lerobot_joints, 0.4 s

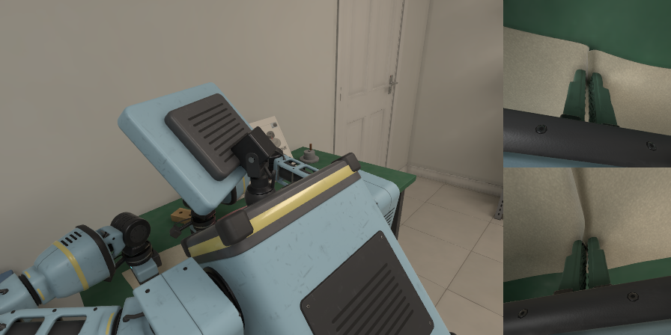R joints 133 8 -89 111 96 -90 13, 382 38 813, 0 0 -100, 100 0 0, 5. L joints 135 59 -91 136 97 -91 -14, 385 228 813, 0 0 -100, 100 -2 0, 6. Torso joints 246. Base. Camera -248 339 1395, 72 -57 -40, -65 -76 -9
{"right_j1.pos": 132.6, "right_j2.pos": 7.9, "right_j3.pos": -88.5, "right_j4.pos": 110.9, "right_j5.pos": 96.4, "right_j6.pos": -90.1, "right_j7.pos": 13.3, "right_grip.pos": 5, "left_j1.pos": 134.7, "left_j2.pos": 58.7, "left_j3.pos": -90.5, "left_j4.pos": 135.9, "left_j5.pos": 97.2, "left_j6.pos": -91.4, "left_j7.pos": -14.2, "left_grip.pos": 6, "t1.pos": 246.3, "forward.pos": 0.0, "left.pos": 0.0, "turn_left.pos": 0.0}

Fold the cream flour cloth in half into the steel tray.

{"right_j1.pos": 132.3, "right_j2.pos": 7.9, "right_j3.pos": -88.8, "right_j4.pos": 111.1, "right_j5.pos": 95.9, "right_j6.pos": -89.9, "right_j7.pos": 13.7, "right_grip.pos": 2, "left_j1.pos": 134.4, "left_j2.pos": 59.0, "left_j3.pos": -90.8, "left_j4.pos": 136.0, "left_j5.pos": 96.8, "left_j6.pos": -91.1, "left_j7.pos": -14.3, "left_grip.pos": 3, "t1.pos": 246.1, "forward.pos": 0.0, "left.pos": -0.1, "turn_left.pos": 0.0}
